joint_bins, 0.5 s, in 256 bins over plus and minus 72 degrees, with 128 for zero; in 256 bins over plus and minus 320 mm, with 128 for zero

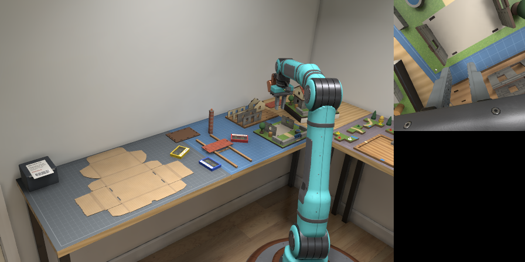R joints 36 10 93 0 77 -18, 625 -406 116, 0 -1 -100, 30 95 -1, 24. Base. Camera -553 1078 942, 69 -55 -47, -61 -79 3

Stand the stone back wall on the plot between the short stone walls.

118 133 121 128 131 204 57 128 128 128
